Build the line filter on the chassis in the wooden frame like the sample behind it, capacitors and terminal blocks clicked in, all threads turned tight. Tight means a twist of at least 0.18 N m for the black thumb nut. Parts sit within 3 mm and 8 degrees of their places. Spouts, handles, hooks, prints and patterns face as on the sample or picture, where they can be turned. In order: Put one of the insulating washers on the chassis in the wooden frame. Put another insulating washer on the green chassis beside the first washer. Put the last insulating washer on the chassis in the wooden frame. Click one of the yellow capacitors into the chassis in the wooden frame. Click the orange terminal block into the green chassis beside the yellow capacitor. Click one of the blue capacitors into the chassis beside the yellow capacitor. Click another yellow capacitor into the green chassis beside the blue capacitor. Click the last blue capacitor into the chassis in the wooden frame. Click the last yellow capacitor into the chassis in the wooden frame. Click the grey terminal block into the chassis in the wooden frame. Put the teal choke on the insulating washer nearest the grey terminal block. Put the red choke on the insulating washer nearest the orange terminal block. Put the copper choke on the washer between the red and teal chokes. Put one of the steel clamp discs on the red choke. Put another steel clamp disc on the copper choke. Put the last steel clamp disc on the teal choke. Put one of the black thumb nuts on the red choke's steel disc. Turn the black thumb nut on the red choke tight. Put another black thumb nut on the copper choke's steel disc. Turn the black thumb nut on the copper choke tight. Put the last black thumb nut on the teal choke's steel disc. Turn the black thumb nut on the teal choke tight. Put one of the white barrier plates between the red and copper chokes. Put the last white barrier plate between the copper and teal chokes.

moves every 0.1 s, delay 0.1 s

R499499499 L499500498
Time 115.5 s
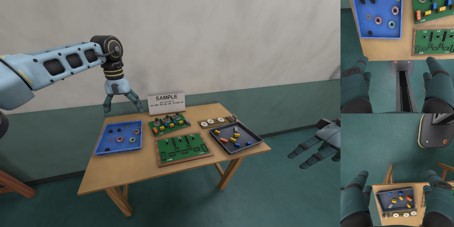C536 R621585306500600500402500482112t519434631i519566631m481566631r481434631e620533229 L453566348500600500598500518112t519566631i519434631m481434631r481566631e423524279

hold
L499499497
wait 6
L499500497
hold
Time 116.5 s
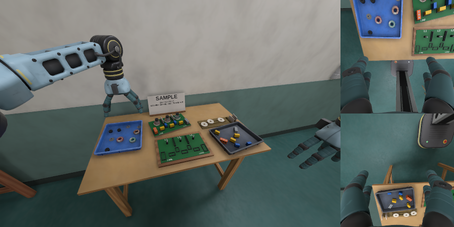C536 R621585306500600500402500482112t519434631i519566631m481566631r481434631e620533229 L453565348500600500598500518112t519566631i519434631m481434631r481566631e422524279

hold
L499499498
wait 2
B501499500
B506496499
B516491497
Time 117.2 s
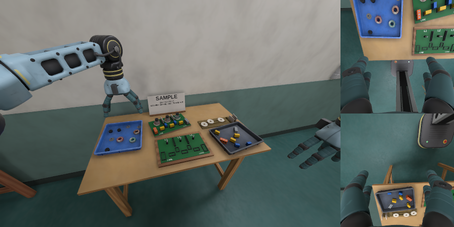C536 R621585306500600500402500482112t519434631i519566631m481566631r481434631e620533229 L453565348500600500598500518112t519566631i519434631m481434631r481566631e422523279

B528485495
L500502504 B538479493
R501502504 B545474492
B550471491
B553470491
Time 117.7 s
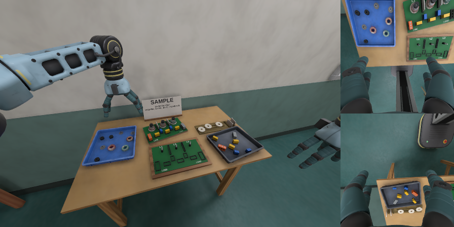C535 R621585306500600500402500482112t519434631i519566631m481566631r481434631e620533230 L453566348500600500598500518112t519566631i519434631m481434631r481566631e423524279

B553469491
B552470491
B548472491
B542476492
B534481494
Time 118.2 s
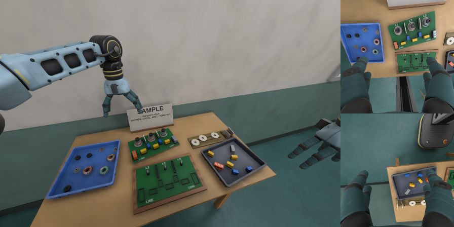C536 R621585306500600500402500482112t519434631i519566631m481566631r481434631e619533228 L453566347500600500598500518112t519566631i519434631m481434631r481566631e422523278

B524487496
B513493498
hold
hold
hold
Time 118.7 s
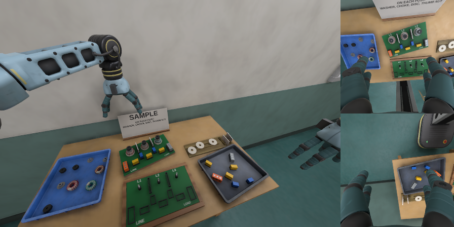C536 R620585305500600500402500482112t519434631i519566631m481566631r481434631e619533227 L453565347500600500598500518112t519566631i519434631m481434631r481566631e421523277

hold
hold
hold
hold
hold
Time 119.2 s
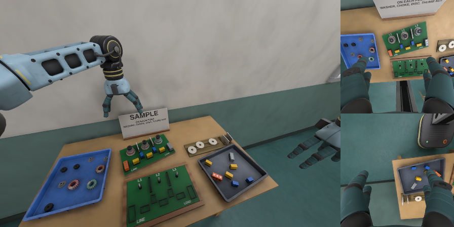C536 R621585306500600500402500482112t519434631i519566631m481566631r481434631e620533229 L453566348500600500598500518112t519566631i519434631m481434631r481566631e422523278

hold
hold
hold
hold
hold
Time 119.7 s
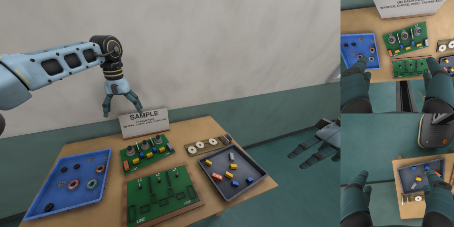C536 R621585306500600500402500482112t519434631i519566631m481566631r481434631e620533229 L453566348500600500598500518112t519566631i519434631m481434631r481566631e422523279

hold
hold
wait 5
R496499503t500511500i500490500m500490500r500510500 L495499494
R491499509t500512500i500488500m500488500r500512500 L491499488
R483499518500499500500t500511500i500489500m500489500r500511500 L484500477
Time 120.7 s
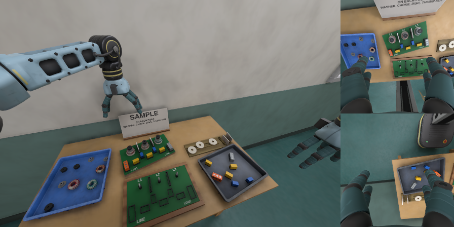C536 R620585307500600500402500482105t519440632i519561632m481561632r481439632e620533229 L452565347500600500598500518112t519566631i519434631m481434631r481566631e421523278

R476499527t500510499i500490499m500490499r500510499 L477500469
R471499533501498500500t500511498i500489499m500489499r500511499 L472500462
R469500536501498500500t500511494i500489496m500489496r500511496 L469499459
R468500537501498500500t500515485i500488488m500488488r500512488 L469499457
R468501538501498500500t500516483i500483482m500483482r500517482 L469500457
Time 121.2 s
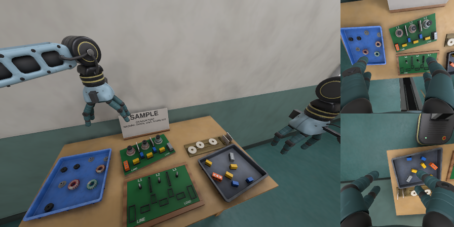C536 R609585320500600499402500479070t519458627i519544629m481544629r481456629e623538243 L442565333500600501598500518112t519566631i519434631m481434631r481566631e406521268

R468506538501498500500t500512486i500486484m500486484r500514484 L469506458
R469513538t500508491i500489488m500489488r500511488 L468514458e465510463
R468524538500499500500t500503497i500496495m500496495r500504495e482559555 L468526458e466515462
R468533538500498500500t500502498i500497497m500497497r500503497e478543547 L468535457
R467539538i500499500m500499500r500501500e477528540 L469541457
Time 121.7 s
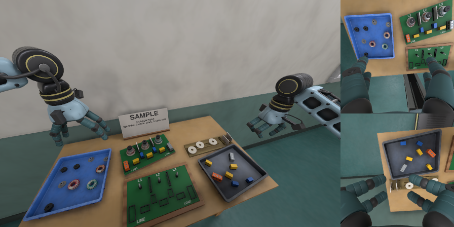C536 R596591337499600499403499477036t519474610i519527611m481527611r481473611e621561268 L428572315500600501598500518112t519566631i519434631m481434631r481566631e389524251

R467541538501498499500t500503498i500496498m500496498r500504498 L468543457
R467541538502498499500t500501499i500498499m500498499r500502499 L469544457
R468541538502497499500t500499501i500499499m500499499r500501499 L469544457
R468542538 L471543459
R469542538502498499500t500499501i500501500m500501500r500499500 L473542461
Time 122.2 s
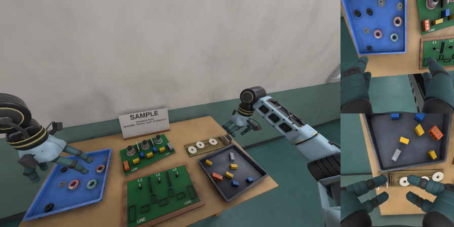C536 R582609355499600499403499474033t519475609i519524610m481524610r481476610e610573285 L415591296500600501598500518112t519566631i519434631m481434631r481566631e376540233

R470542537502498499500 L478535469
R472541535502498499500 L485526478
R478541528 L492515488
R486540519
R494534510501499500500
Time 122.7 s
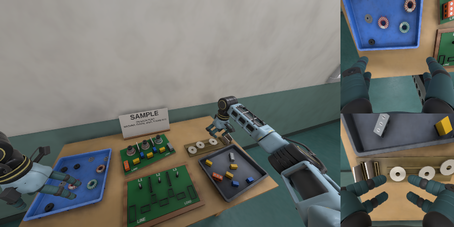C536 R570628370500600499404500472034t519475610i519525610m481525610r481475610e594581297 L407603286500600500598500518112t519566631i519434631m481434631r481566631e373555218

R499525504 L501499498
R501513501
hold
hold
hold
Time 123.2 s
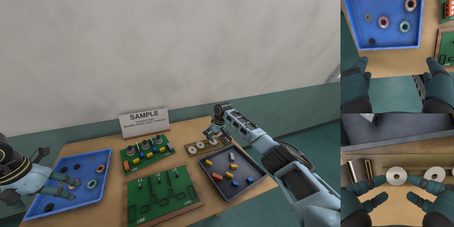C536 R569637372500600499404500471034t519475610i519525610m481525610r481475610e590583298 L407603286500600500598500518112t519566631i519434631m481434631r481566631e373555218

hold
hold
R501499498
hold
L501500500
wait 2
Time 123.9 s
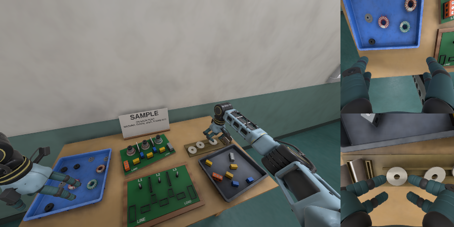C536 R569636372500600500404500471034t519475610i519525610m481525610r481475610e590583298 L407603286500600500598500518112t519566631i519434631m481434631r481566631e373555218

L500499499
hold
R500503498
R501509498
R501514498
R501517498501500500500
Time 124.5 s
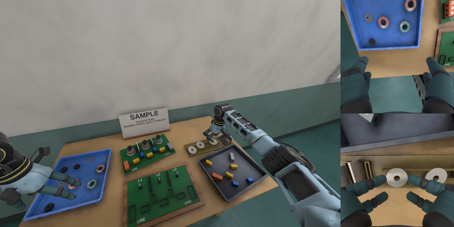C536 R569638371500600499404500471034t519475610i519525610m481525610r481475610e590584298 L407603286500600500598500518112t519566631i519434631m481434631r481566631e373555218

R501515498
R501512499
R500509499
R500506499
hold
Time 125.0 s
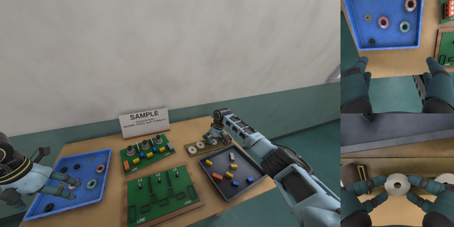C536 R569644371500600500404500471034t519475610i519525610m481525610r481475610e590586297 L407603286500600500598500518112t519566631i519434631m481434631r481566631e373555218

hold
R500500499t500504499i500496499m500496499r500504499
hold
Rt500504499i500496499m500496499r500504499
Rt500501499i500498499m500498499r500502499
Rt500503499i500496498m500495498r500505498
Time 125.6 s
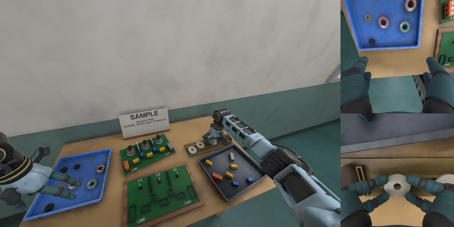C536 R569645371500600500404500471028t519478609i519522609m481522609r481478609e589586297 L407603286500600500598500518112t519566631i519434631m481434631r481566631e373555218

Rt500504498i500494497m500494497r500506497
Ri500493497m500493497r500507497
Ri500493496m500492496r500507496
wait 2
R495494496 Lt500488500i500512500m500512500r500488500
R488486491
R475474483 Lt500489500i500511500m500511500r500489500
R464467475 Lt500489499i500510499m500510499r500490499
